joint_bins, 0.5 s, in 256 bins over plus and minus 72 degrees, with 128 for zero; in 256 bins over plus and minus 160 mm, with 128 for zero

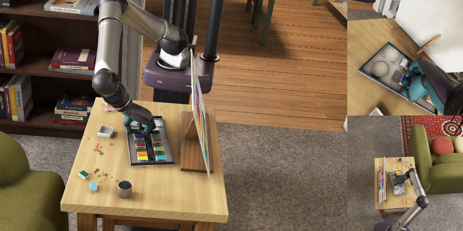R joints 43 57 50 76 -6 76 -110, 543 -35 8, 0 0 -100, -31 95 0, 1, tips 17 35 102, 19 58 103, 7 43 70, -10 40 63, -21 39 56. Torso joints 546. Base. Camera 1713 165 818, -85 -7 -52, -13 99 9

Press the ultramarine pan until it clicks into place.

129 124 130 128 130 131 129 7 128 124 129 127 133 130 128 128 130 128 129 130 127 128 129 128 128 128 128
